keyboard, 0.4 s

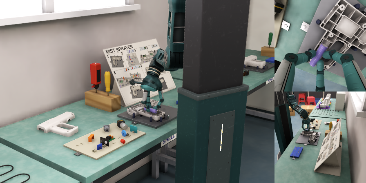R 66 607 1656, 0 100 0, 65 0 76, 18, tips 0 -20 153, 13 8 150, -13 8 150. Base. Camera 674, 0 30 95, 100 0 0

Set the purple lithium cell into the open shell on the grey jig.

> a3 f7 w8 q1 x15
